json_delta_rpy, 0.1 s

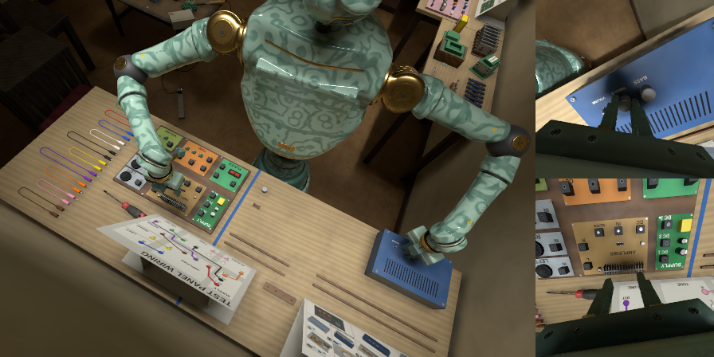R 396 -320 132, 0 0 -100, 0 100 0, 41. L 310 515 94, 0 0 -100, 75 66 0, 21. Base. Camera 689 29 1034, -45 -6 -89, -31 94 10

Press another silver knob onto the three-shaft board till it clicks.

{"left": {"position": {"x": 0.1, "y": 0.0, "z": -1.4}, "grip": 0.00}}
